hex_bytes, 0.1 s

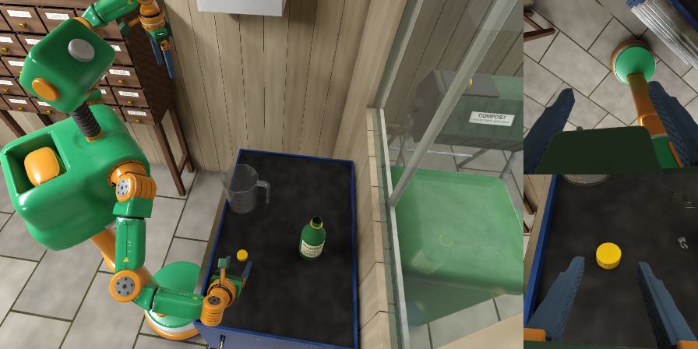R -84 925 380, 19 62 76, 97 1 -25, 56. L -316 588 897, 0 100 0, 59 0 -81, 80. Camera 976, -1 79 61, 100 1 0

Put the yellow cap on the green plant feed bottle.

8028008087FE7F97FF4D08077FE802800800800000
